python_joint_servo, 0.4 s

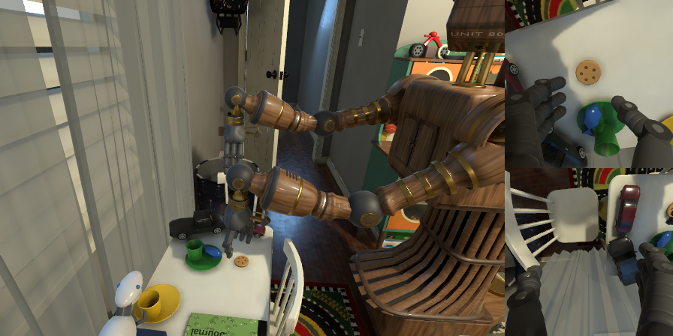R joints 72 -14 38 -5 -110 -78, 734 -81 711, 0 0 -100, 0 100 0, 126, tips 0 -75 145, 23 74 147, 0 74 147, -23 74 147. L joints 48 -5 59 -2 -104 -109, 701 185 553, 4 -3 -100, 38 93 -1, 62, tips 0 40 145, 23 -39 147, 0 -39 147, -23 -39 147. Torso joints 418. Camera 648 819 1104, 2 -91 -42, -100 -4 4
right.servo_j([1.251, -0.243, 0.665, -0.080, -1.924, -1.367])
right.gripper.move(0.126)
right.move_thumb(0.000, -0.075, 0.145)
right.move_index(0.023, 0.074, 0.147)
right.move_middle(0.000, 0.074, 0.147)
right.move_ring(-0.023, 0.074, 0.147)
left.servo_j([0.836, -0.079, 1.021, -0.027, -1.821, -1.904])
left.gripper.move(0.062)
left.move_thumb(0.000, 0.040, 0.145)
left.move_index(0.023, -0.039, 0.147)
left.move_middle(0.000, -0.039, 0.147)
left.move_ring(-0.023, -0.039, 0.147)
torso.move(0.418)

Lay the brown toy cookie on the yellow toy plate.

right.servo_j([1.250, -0.243, 0.667, -0.081, -1.925, -1.367])
left.servo_j([0.790, -0.081, 1.063, -0.051, -1.857, -1.879])
left.move_thumb(0.000, 0.041, 0.145)
left.move_ring(-0.023, -0.040, 0.147)
